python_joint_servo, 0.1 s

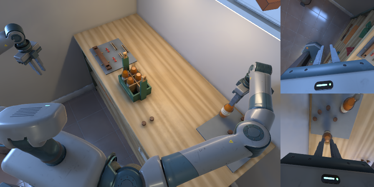R joints 109 55 -114 57 -77 89 -53, 668 -613 200, 0 -1 -100, -80 61 0, 24. L joints 100 80 -79 117 -78 108 -51, 444 479 259, 0 0 -100, 100 0 0, 24. Torso joints 728. Base. Camera 12 -298 1034, 52 19 -83, 35 -94 0
right.servo_j([1.906, 0.965, -1.993, 0.997, -1.345, 1.555, -0.930])
right.gripper.move(0.024)
left.servo_j([1.752, 1.400, -1.376, 2.047, -1.368, 1.882, -0.885])
left.gripper.move(0.024)
torso.move(0.728)
base.move(0.000, 0.000, 0.000)

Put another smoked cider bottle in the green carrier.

right.servo_j([1.961, 0.937, -1.981, 1.114, -1.335, 1.591, -0.789])
right.gripper.move(0.000)
left.servo_j([1.751, 1.400, -1.377, 2.047, -1.368, 1.881, -0.886])
